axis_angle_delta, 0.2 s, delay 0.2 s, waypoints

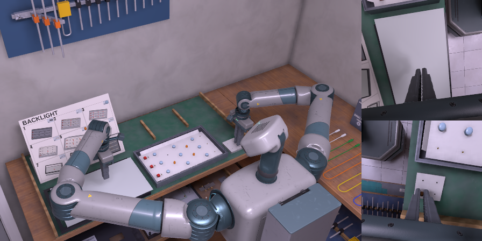R 544 -313 54, 0 0 -100, 100 1 0, 9. L 597 366 128, 0 0 -100, -100 -1 0, 4. Base. Camera -537 704 1393, 65 -41 -64, -51 -86 2

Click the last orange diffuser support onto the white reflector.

right position: 3.1 8.6 2.1; rotation: -0.33 -0.92 -0.22 0.2; gripper: 0.0
left position: 0.0 0.0 0.0; rotation: -0.45 -0.88 -0.16 0.2; gripper: 0.7
base: 0.0 0.0 0.0
